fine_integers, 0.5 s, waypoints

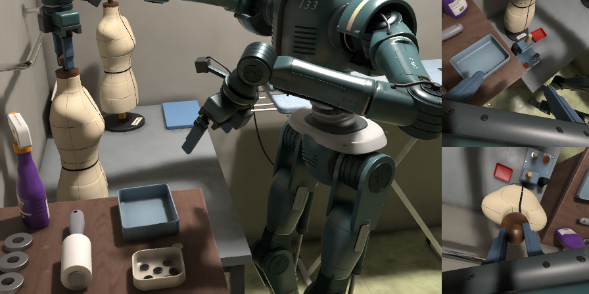R 627 -179 464, 0 0 -100, -13 99 0, 28. L 467 194 377, 20 -54 -82, -94 -35 0, 110. Base. Camera 1001 1166 872, -45 -78 -42, -86 51 -3
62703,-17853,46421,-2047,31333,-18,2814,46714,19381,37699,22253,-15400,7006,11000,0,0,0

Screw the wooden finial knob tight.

62711,-17880,46419,13336,28437,-25,17,46700,19351,37716,22254,-15401,7005,11000,1,-25,-4
